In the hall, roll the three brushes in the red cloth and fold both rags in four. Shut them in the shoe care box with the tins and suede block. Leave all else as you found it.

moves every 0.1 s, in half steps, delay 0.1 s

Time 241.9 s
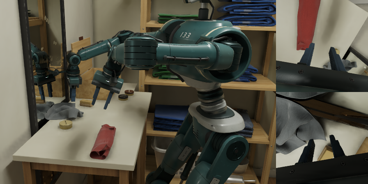C517 R415625610492600501465496594039e484548637 L463597513466594503406466502039e502531440

R500526502500500502500
R498530502
R498532502
R498524502
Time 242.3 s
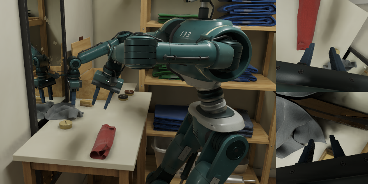C517 R414630610491600501465496594039e483549635 L463597512466594503406466502039e502531440

R500516500
hold
hold
hold
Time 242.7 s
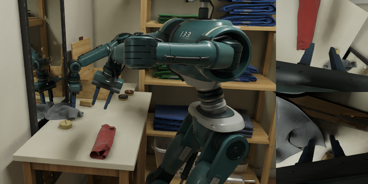C517 R414633610491600501465496594039e483550635 L463597513466594503406466502039e502531440

R500500502500500500461
hold
hold
hold
hold
